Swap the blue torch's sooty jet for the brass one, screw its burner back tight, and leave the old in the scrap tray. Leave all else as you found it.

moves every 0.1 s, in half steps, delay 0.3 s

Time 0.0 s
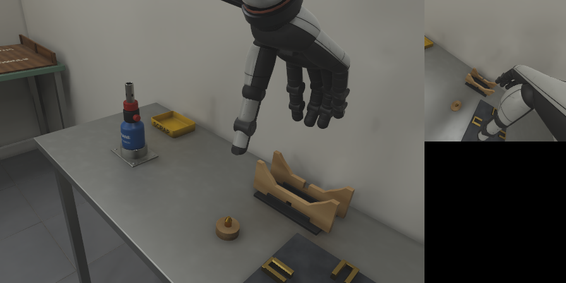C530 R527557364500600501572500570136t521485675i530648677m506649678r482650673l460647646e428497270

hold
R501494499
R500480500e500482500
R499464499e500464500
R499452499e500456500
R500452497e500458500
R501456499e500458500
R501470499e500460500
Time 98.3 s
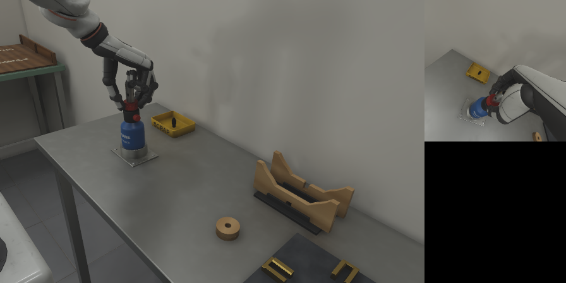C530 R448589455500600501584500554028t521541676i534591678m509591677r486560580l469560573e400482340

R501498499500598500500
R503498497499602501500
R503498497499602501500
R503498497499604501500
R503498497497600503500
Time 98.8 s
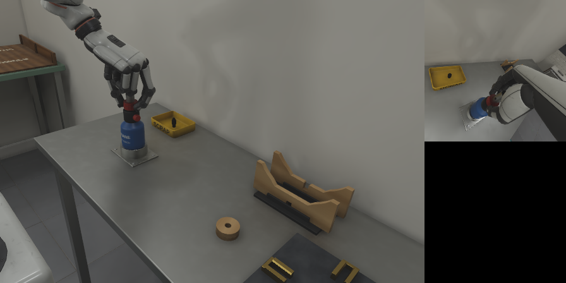C530 R448589455501600502597500474028t521541677i534590678m509591677r486560580l469560573e402485360

R503498497497602503500
R503498497500604503500
R501498496500604503500
R501498496500602503500
R501498496501588504500
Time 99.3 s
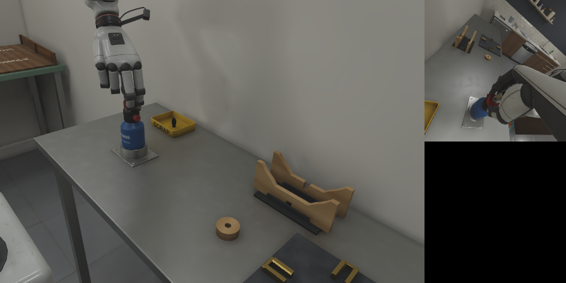C530 R448589456502600501534500406028t520541677i534590678m509591677r486560580l469560573e409497385

R501498496501570504500
R501498496501546504500
hold
hold
Rt503518495m500493498r500501499
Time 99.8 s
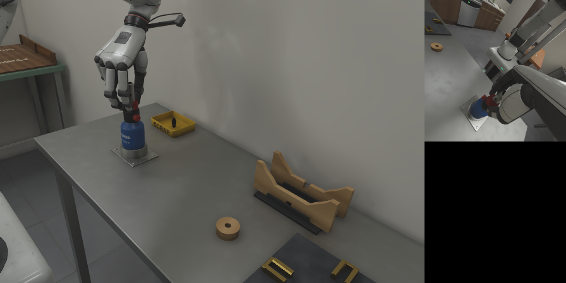C530 R448589455501600499457500410028t520541676i534590678m509591677r486560580l469560573e421506393

R499498496501498501500t502509498i499495499m500497499r500501500
R499498496501492501500t500499500i500501500m500500499r500499500
R500498497501474501500m500501500r500499500
R500498497501454501500t500499500i500502500m500502500
R500498497500428500500t500499500i500502500m500502500
R500498497500406500500t500497500i500503500m500503500
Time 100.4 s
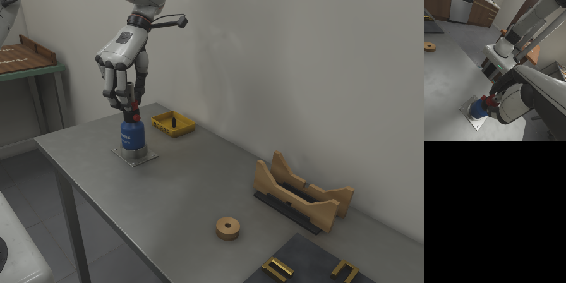C530 R448589455501600500455500411030t520540677i534591678m509591677r486560580l469560573e422506393

R497498497499396499500t500494500i500507500m500507500r500498503l500500503
R499496496499394499500t501495500m500505501r500498508l501497507
R500496497499396499500l502495506
R500496497501396499500t501500500l501498506
R497498497501394499500r500500503l500501504
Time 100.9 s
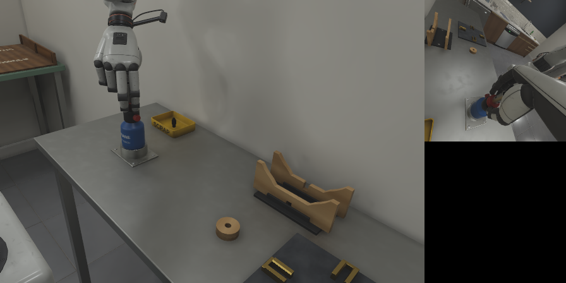C530 R448589455500600500524501403039t520536677i534596678m509597677r486559580l469559573e412500388

R497496497501396499500r500500503l500501504
R499498499500396500500r500500503
R497498497500396500500r500500503
R499498496501398499500r500500503l501499501
R499498496503402500500
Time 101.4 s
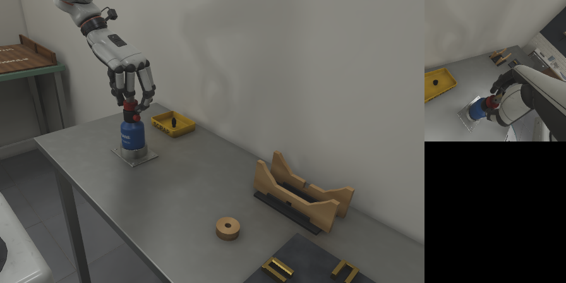C530 R448589455500600500594500466045t521533677i534600678m509599678r486557590l469557583e403487366

R499498496504418501500
R499496496504438501500
R500496497503450500500
R501498496501452501500
R503498497503456503500
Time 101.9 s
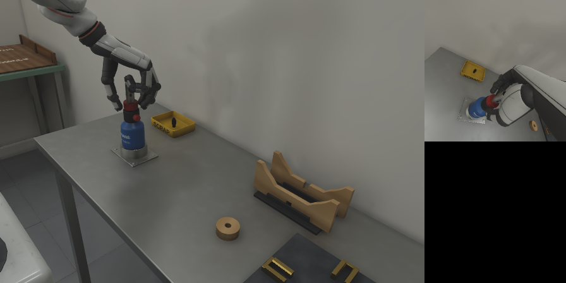C530 R448589455500600499585500552045t521533677i534600678m509599678r486557593l470556585e401482343

R503498497503462503500
R501498499503466500500
R501498499503468500500
R501498499501468501500
R503498497500468503500
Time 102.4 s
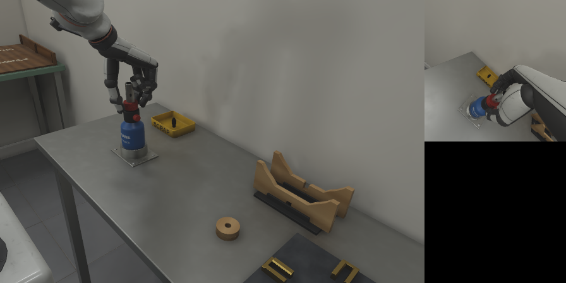C530 R448589455500600499555501584045t521533677i534600678m509599678r486557593l470556585e400482337

R501498499501466501500
R501498499503464503500
R501498499500464503500
R501498499500464503500
R500498500501464501500
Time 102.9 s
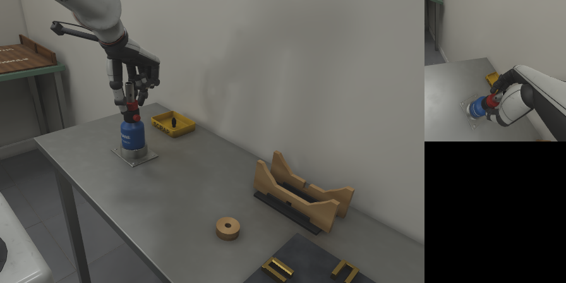C530 R448589455501600499526500597045t521533677i534600678m509599678r486557593l470556585e400482338

R501500499501460501500
R501498499500452503500
R501500499500442503500
R501500499500436503500
R501500499499422501500
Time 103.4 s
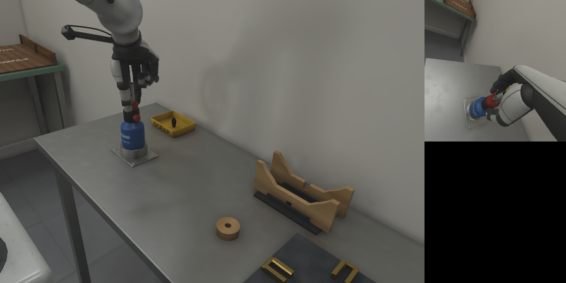C530 R448589455501600500491500600045t521533677i534600678m509599678r486557593l470556585e404482344

R503500497499408501500
R503500497497402503500
R503500497496400501500
R500502497496412501500
R500502497496432501500
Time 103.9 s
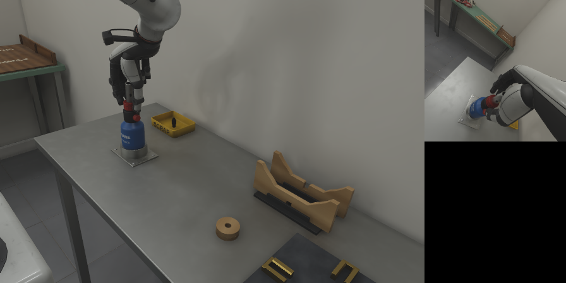C530 R448589455501600501430500571045t521533677i534600678m509599678r486557593l470556585e416486358

R500500497496458501500
hold
hold
hold
hold
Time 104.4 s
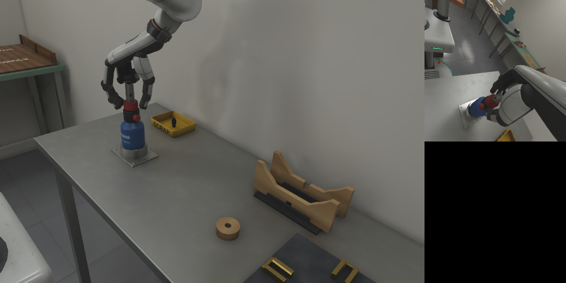C530 R448589456501600502400500508045t521533677i534600678m509599678r486557593l470556585e426495375

hold
hold
R500498494
hold
hold
hold
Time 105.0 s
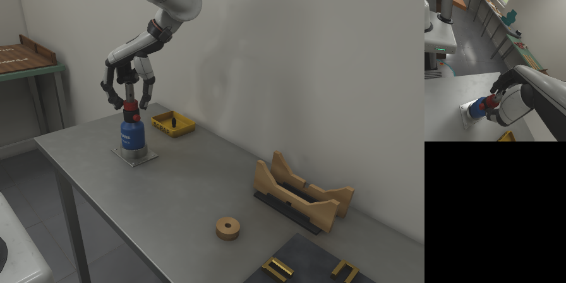C530 R448589455500600500400500507045t521533677i534600678m509599678r486557593l470556585e426496376

R500498497t500505500i500495500m500495500
R500498497500504500500t500510500i500490500m500490500
Rt500513500i500487500m500487500
R500498497500506500500t500512500i500488500m500489500
R500498497500510500500t501513496i499495498m500494497r500500499l500500499
R501500496501518499500t503528490i497490495m500488493r500500496l500500496
R501500496501536499500t505539484i496484493m499482490l501500496
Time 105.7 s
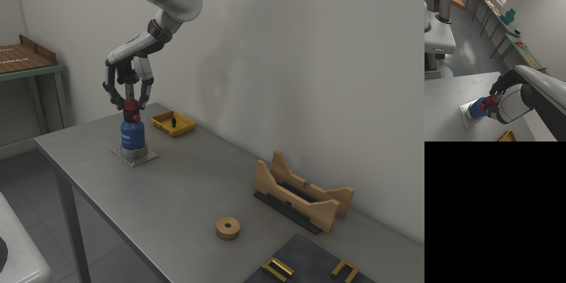C530 R448589455500600500400500509031t521540677i534591679m509592679r486557593l470556585e426496375

R500498497501556499500r500500496l501501496
R499496496503578500500t504539485i497480493m499479491r500500496l501501496
R499496496503594500500r500501496
R499496496503598500500t502538486m500480492r500501496l500501497
R499496496503592497500r500501496l500501497
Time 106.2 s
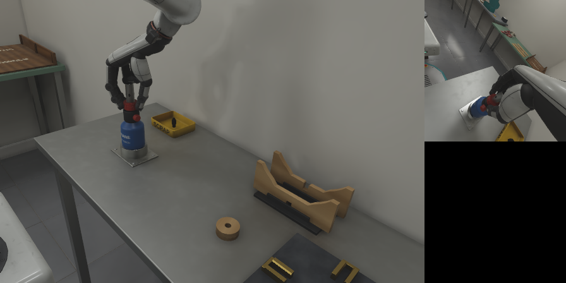C530 R448589455501600499407501536027t523542676i534591678m508591678r486557589l470556580e424492369

R500496497503580497500
R500496497503566497500t502539485i497480494r499501497l500501497
R500496497503556497500
R500498497503554497500r499502498l500501498
R500498497501548496500
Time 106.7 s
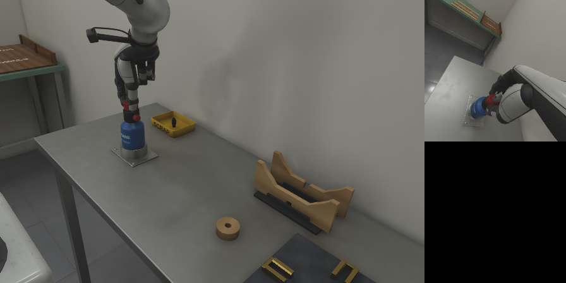C530 R448589455499600499465501593027t523542677i534591678m509591678r486558583l470558575e410484350

R500498497500538497500
R500498497500534497500r500502499
R501498499501532499500
R503498497500532500500
R503498497499532499500
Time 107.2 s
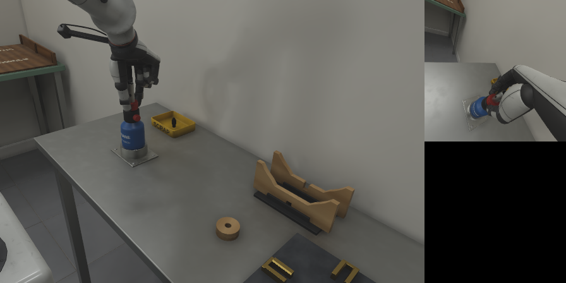C530 R448589455500600500511500599027t523542676i535590678m509591678r486560580l469559573e402482341

R501498499499534499500
R501498499500534500500
R503498497500534500500
R503498497499534499500
R503498497499534499500
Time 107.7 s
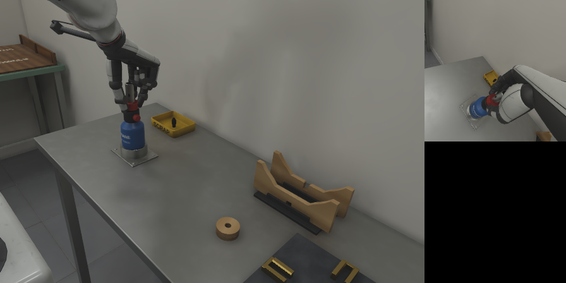C530 R448589455500600500541500591027t523542676i535590678m509591678r486561580l469559572e400482337

R503498497499534499500
R503498497499536499500
R503498497499548499500
R503496497500562500500
R503496497500570500500t501539485
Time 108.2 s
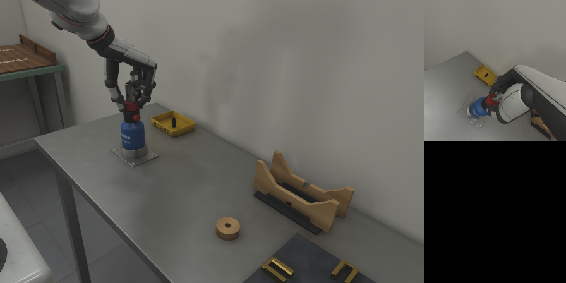C530 R448589455500600500567500574027t523542676i535590678m509591678r486561580l469559572e400482338

R504496499499582499500
R504496499499592499500
R503496497499582499500
R504496496497566500500
R504496496497552500500
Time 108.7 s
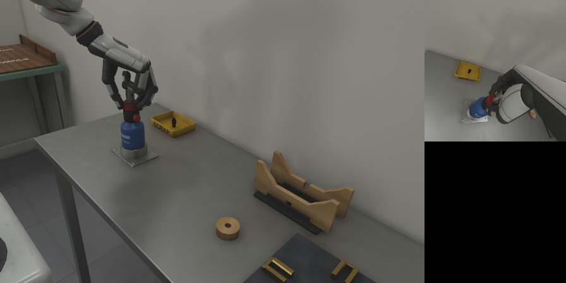C530 R448589455500600501597500524027t523542677i535590678m509590678r486561580l469559572e401483349

R504496496497542500500
R503496494499536501500
R503496494499536501500
R503496494499538501500
R503496494499538501500
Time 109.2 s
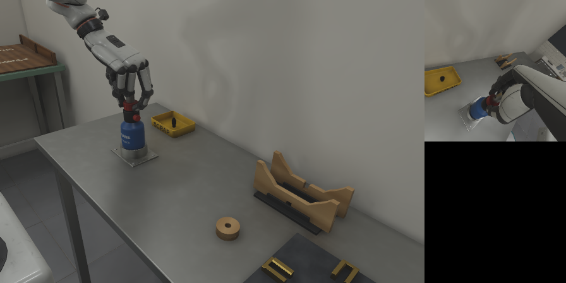C530 R448589455501600501594499465027t522541677i535589678m509590678r486561580l469559572e403487366

R503496494499538501500
R501496493499538501500
R501496493499538501500
R500496492500538500500
R499496493500538500500
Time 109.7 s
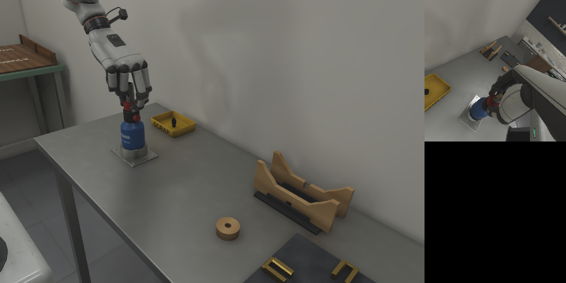C530 R448589456501600501576500436028t519541677i535588678m509591678r486561580l469559572e405491376

R499496493500538503500t509541485i496485494
R499496493500530503500
R497496492500520503500t511541485
R497496492500514503500
R496496493500514503500
